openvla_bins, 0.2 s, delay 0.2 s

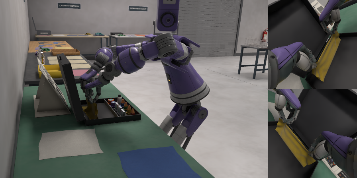R -279 18 1569, -10 97 21, -73 7 -68, 0, tips 18 41 123, 23 50 123, 8 47 126, -10 43 56. L -223 65 1410, -12 95 29, 96 18 -20, 0, tips 17 -38 123, 23 -52 124, 8 -46 125, -10 -43 56. Base. Camera 556, 3 -96 -27

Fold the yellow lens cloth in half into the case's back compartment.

134 134 133 129 128 127 1 128 128 128 128 128 128 128 128 128 128 128 128 135 134 132 128 128 127 0 128 128 128 128 128 128 128 128 128 128 128 128 128 128 128
